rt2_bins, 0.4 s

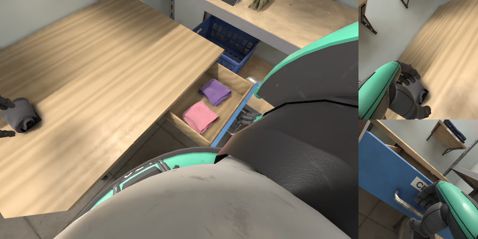R 127 -419 710, 47 18 -86, 80 32 50, 31, tips 15 24 124, 21 70 125, 4 70 125, -13 70 122, -27 72 109. L 424 265 954, 14 -2 -99, -98 16 -15, 62, tips 15 -9 125, 21 -86 126, 4 -86 126, -13 -86 122, -28 -88 109. Base. Head -30 62. Camera 97 -32 1294, 31 -23 -92, -50 -87 5

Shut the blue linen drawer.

0 133 130 118 128 128 128 185 128 129 128 128 128 128 128 127 128 128 127 128 128 127 128 128 128 128 128 128 128 89 128 128 128 128 128 128 128 128 128 128 128 128 128 128 128 128 128 128 128 128
